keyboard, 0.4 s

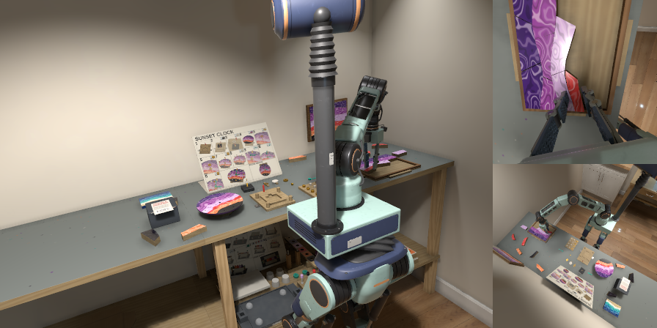R 561 600 1540, 0 100 1, 66 1 -75, 32. Base. Camera 648, -3 33 94, 99 11 0

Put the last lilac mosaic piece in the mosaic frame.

> a14 r21 w1 e1
